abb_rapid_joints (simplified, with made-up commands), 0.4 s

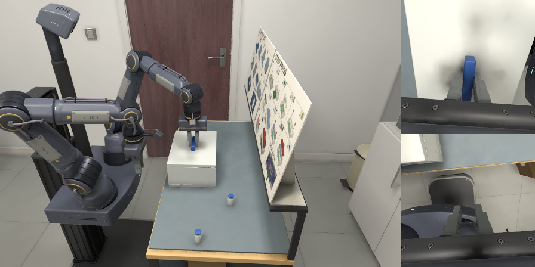R joints 7 -12 26 119 -14 79 22, 275 -190 154, 0 1 -100, 0 -100 -1, 23. L joints -37 34 -4 79 -14 78 -51, 453 0 138, 0 0 -100, -100 -1 0, 17. Torso joints 432. Base. Camera 559 -954 774, -7 85 -52, 100 7 -2
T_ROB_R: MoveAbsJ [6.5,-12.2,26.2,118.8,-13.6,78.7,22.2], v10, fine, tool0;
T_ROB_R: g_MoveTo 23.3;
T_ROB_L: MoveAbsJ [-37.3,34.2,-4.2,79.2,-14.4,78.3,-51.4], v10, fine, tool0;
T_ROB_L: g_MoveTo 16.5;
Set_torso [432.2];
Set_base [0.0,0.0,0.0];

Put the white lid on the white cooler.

T_ROB_R: MoveAbsJ [6.5,-12.2,26.2,118.9,-13.6,78.6,22.2], v10, fine, tool0;
T_ROB_L: MoveAbsJ [-37.1,34.4,-4.1,78.7,-14.1,78.9,-51.7], v10, fine, tool0;
T_ROB_L: g_MoveTo 38.5;
Set_base [0.1,0.0,0.0];
